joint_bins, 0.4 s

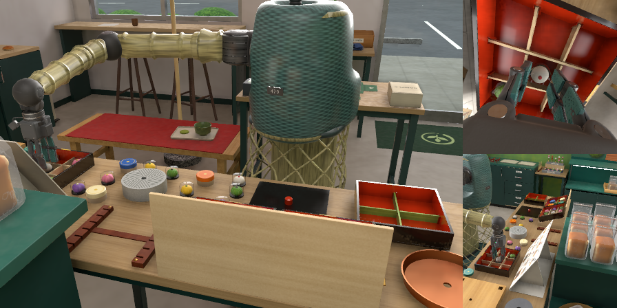R joints 92 70 80 89 -89 -83 95, 740 -587 898, -1 0 -100, -97 -23 1, 40. Torso joints 641. Base. Camera 1460 552 1460, -78 -46 -42, -50 87 -1

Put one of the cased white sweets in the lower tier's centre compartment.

123 127 131 127 127 130 128 115 128 128 128 128
